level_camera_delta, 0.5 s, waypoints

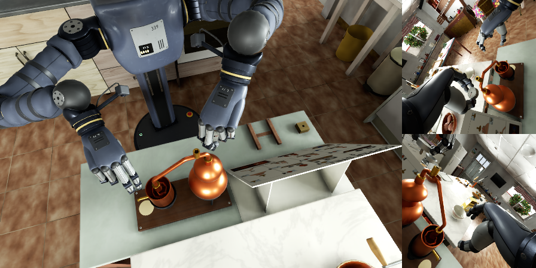R -188 516 188, 17 93 -34, 56 -37 -74, 65, tips 15 7 124, 24 87 125, 6 86 125, -10 40 66, -21 39 59. L 25 440 255, 8 99 -11, 54 5 84, 22, tips 14 -28 124, 24 -67 125, 6 -63 124, -10 -43 56, -22 -42 51. Camera 834, -2 86 51, 100 2 0

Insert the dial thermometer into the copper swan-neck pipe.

R500500500500500500500t500500500i500500500m500500500l500500500 L457486473499499500485t501491498i498507498m500503499r500500500l501501501
